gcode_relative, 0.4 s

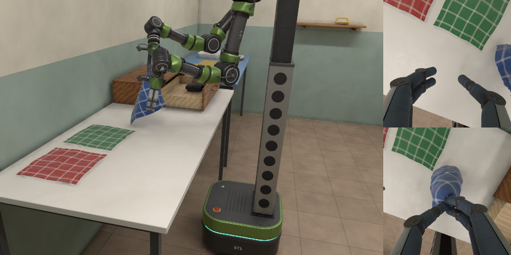R 525 218 288, 9 5 -99, 46 -89 0, 0, tips 0 -7 145, 12 5 146, -12 4 146. L 445 460 191, 20 6 -98, 31 -95 0, 41, tips 0 30 146, 12 -28 147, -12 -29 147. Base. Camera -32 1772 642, 20 -91 -37, -97 -22 3

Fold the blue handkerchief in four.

T2 G91 G1 X0.0 Y0.0 Z0.0 A0.0 B0.0 C0.0 S41.3
